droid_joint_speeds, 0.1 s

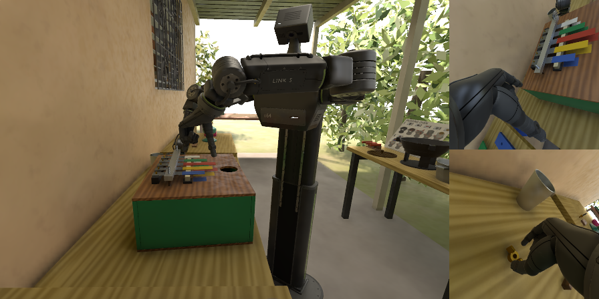R joints 65 89 -129 96 40 -56 153, 201 -608 866, 0 0 -100, -32 -95 0, 20, tips 13 16 104, 13 62 105, 5 37 63, -8 34 55, -18 33 50. L joints 96 17 -99 64 125 -59 -47, 590 -21 1176, 0 0 -100, -8 100 0, 60, tips 13 11 103, 13 -87 104, 5 -37 62, -8 -34 55, -18 -32 50. Torso joints 877. Base. Camera 972 364 1318, -76 -59 -25, -62 79 2

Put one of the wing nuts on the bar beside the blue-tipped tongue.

[-0.22, -0.22, 0.02, -0.19, 0.00, 0.15, 0.19, 0.75, 0.000, 0.000, 0.000, 0.000, 0.000, 0.000, 0.000, 0.000, 0.000, 0.000, 0.000, 0.000, 0.000, 0.000, 0.000, 0.00, 0.00, 0.00, -0.01, 0.00, 0.00, 0.00, 0.26, 0.000, 0.000, 0.000, 0.000, 0.000, 0.000, 0.000, 0.000, 0.000, 0.000, 0.000, 0.000, 0.000, 0.000, 0.000, -0.001, 0.000, 0.000, 0.00]
